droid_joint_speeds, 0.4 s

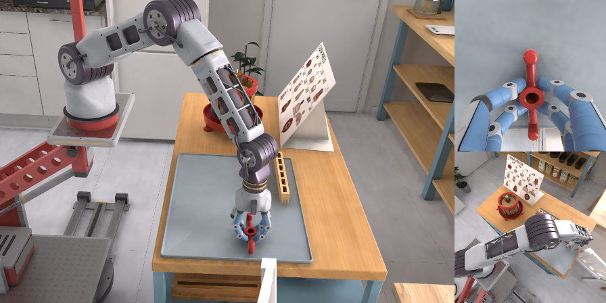R joints 39 55 82 0 42 -39, 740 -411 29, 0 0 -100, 100 1 0, 14, tips 19 -13 146, 18 17 147, -18 15 147, -18 -10 147. Torso joints 503. Base. Camera 645 -1349 859, 2 85 -53, 100 1 5

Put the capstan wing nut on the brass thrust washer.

[-0.01, -0.12, 0.03, 0.00, 0.09, -0.06, 1.00, -0.001, 0.031, -0.019, 0.000, -0.041, -0.029, 0.000, -0.042, -0.031, 0.000, 0.046, -0.036, 0.000, 0.000, 0.000, 0.000]
